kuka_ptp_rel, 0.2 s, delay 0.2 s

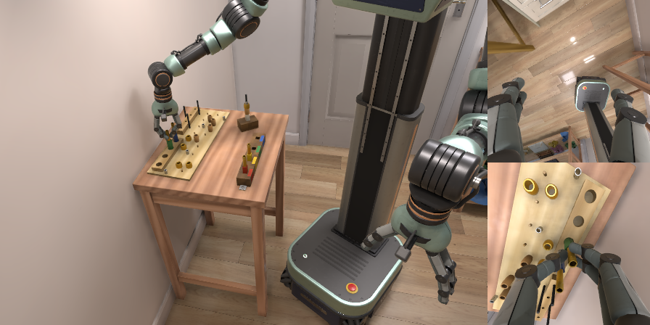R joints 10 36 52 37 -65 13, 420 -568 91, 6 -5 -100, 81 -58 7, 2, tips 0 -10 146, 12 8 146, -12 10 147. L joints 22 15 87 15 -109 89, 524 334 269, 0 0 -100, 0 -100 0, 126, tips 0 75 145, 12 -74 147, -12 -74 147. Torso joints 937. Base. Camera 972 410 850, -52 -56 -65, -69 72 -6

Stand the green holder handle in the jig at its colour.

R: PTP_REL {A1 -3.65, A2 3.11, A3 8.00, A4 2.71, A5 -3.73, A6 3.62}
R: GRIP(0.0)
R: SET_middle({middle_x 0.0, middle_y -1.2, middle_z -0.8})
